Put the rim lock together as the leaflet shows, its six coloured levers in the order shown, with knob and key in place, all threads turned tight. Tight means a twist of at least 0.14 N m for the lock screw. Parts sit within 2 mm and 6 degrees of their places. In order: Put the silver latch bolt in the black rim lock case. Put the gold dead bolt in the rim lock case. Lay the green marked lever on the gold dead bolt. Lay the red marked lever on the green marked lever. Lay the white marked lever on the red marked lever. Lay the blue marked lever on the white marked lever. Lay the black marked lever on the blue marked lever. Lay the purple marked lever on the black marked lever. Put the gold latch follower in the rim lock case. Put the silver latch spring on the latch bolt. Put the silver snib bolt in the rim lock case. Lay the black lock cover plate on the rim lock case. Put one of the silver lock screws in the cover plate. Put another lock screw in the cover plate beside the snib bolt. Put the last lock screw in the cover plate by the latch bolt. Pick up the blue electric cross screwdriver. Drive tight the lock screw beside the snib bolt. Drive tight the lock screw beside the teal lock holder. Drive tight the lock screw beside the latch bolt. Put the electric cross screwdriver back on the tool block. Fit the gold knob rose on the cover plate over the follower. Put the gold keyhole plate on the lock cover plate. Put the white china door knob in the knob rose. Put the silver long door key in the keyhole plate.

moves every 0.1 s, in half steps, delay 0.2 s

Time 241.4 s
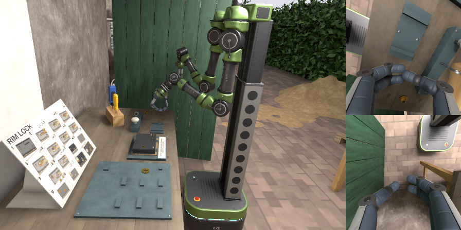C522 R520611739501600500508500400016t500483646i512516647m488516646e572613683 L483636595487599496406487469000t500506628i512495630m488495630e580613567

hold
L491502504500502500500
L476504511500506500500t500502500i500498500m500497500
L453508525500512500500t500507501i500492501m500492501
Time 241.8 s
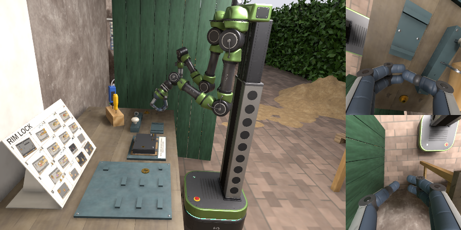C522 R520611739501600500508500400016t500483646i512516647m488516646e572613683 L483636595487599496406487469000t500506628i512495630m488495630e580613567

L432512535500516500500t500511501i500489501m500489501
L415516543502520501500
L406518547501522503500i500494500m500494500
L402518549501522503500
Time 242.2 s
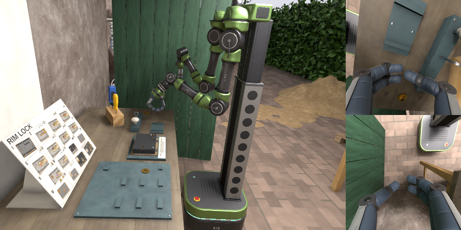C522 R520611739501600500508500400016t500483646i512516647m488516646e572613683 L475638599488599497404487476010t500514629i512487631m488487631e571613571

L404520550501522503500t500501500
L412520546502520501500
L426524538502518501500
L451522525502512501500
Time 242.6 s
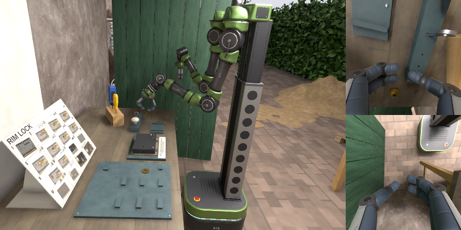C522 R520611739501600500508500400016t500483646i512516647m488516646e572613683 L458642608487599498402487489017t500518630i512483631m488483631e557610577

L473518513501508503500
hold
hold
hold
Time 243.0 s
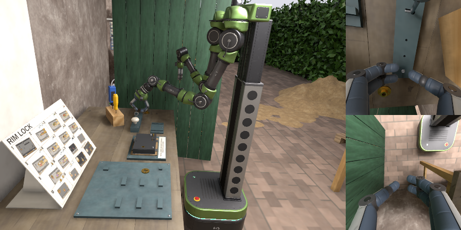C522 R520611739501600500508500400016t500483646i512516647m488516646e573613683 L449646613487599499401487496018t500518630i512483631m488483631e552608579

L501500498500500500500
hold
hold
hold
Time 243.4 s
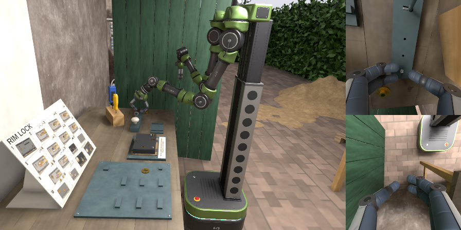C522 R520611739501600500508500400016t500483646i512516647m488516646e573613683 L449646613486599500401486496018t500518630i512483631m488483631e552608579

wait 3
Lt500496500i500504500m500504500
L500500500t500495500i500505500m500505500
L498502503t500495500i500505500m500505500
L497504505t500495500i500505500m500505500
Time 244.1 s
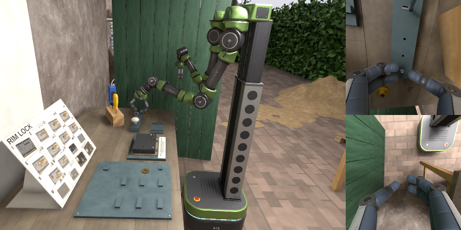C522 R520611739501600500508500400016t500483646i512516647m488516646e573613683 L449646613486599500401486496015t500516630i512485631m488484631e552608579

L494504506t500495500i500505500m500505500
L494504506t500495500i500505500m500505500
L495504504t500495500i500505500m500505500
L495506504t500499500i500501500m500501500
